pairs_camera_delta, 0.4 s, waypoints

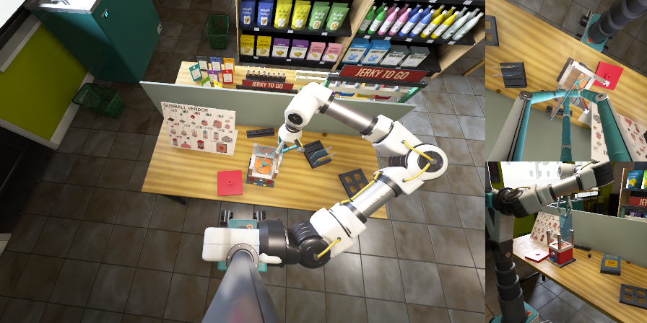R 178 -49 826, 1 37 93, -98 -16 7, 0, tips 0 -6 198, 3 3 199, -4 3 199. Base. Camera 1126, 0 -36 -93

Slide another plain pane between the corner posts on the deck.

position x=+2 y=+2 z=+7 rotation rx=-1.2 ry=-2.1 rz=+0.2 grip=+44 thumb thumb_x=+0 thumb_y=+26 thumb_z=-12 index index_x=-33 index_y=-21 index_z=-20 middle middle_x=+32 middle_y=-19 middle_z=-18 | base forward=+0 left=+0 turn_left=+0.0
